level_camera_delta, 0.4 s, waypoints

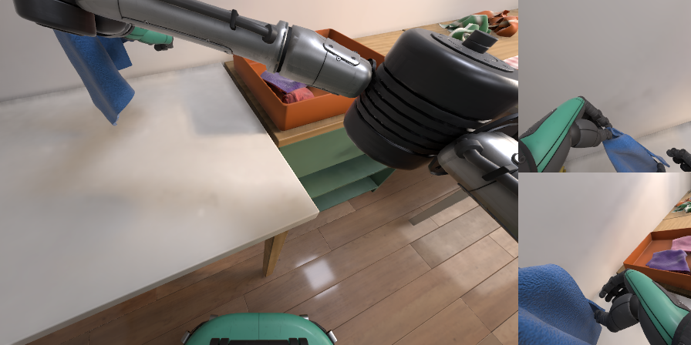R -234 113 412, -65 51 57, 66 0 76, 22, tips 15 28 125, 21 65 125, 4 66 126, -12 66 122, -28 68 109. L -282 -44 383, -25 90 35, 53 43 -73, 0, tips 14 -42 126, 21 -55 127, 1 -52 127, -13 -47 122, -28 -49 109. Base. Head 0 32. Camera 1085, 0 81 59, 100 0 0

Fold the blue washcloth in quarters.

R496506512501500500500t500500500i500500500m500500500r500501500l500500500 L499499500t505462479i498524489m504514493r500500501l500499500 B500500499 E502500
